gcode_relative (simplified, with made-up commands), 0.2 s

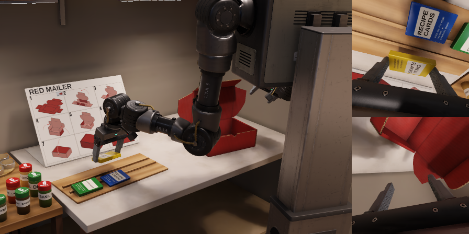R 515 -160 221, 75 6 -66, 28 87 40, 76. L 379 513 75, 24 14 -96, -48 88 0, 89. Base. Camera -1029 741 741, 89 -30 -34, -31 -95 5

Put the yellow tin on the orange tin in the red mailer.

T2 G91 G1 X12.0 Y-42.3 Z9.2 A0.1 B-0.1 C-1.3 S78.0
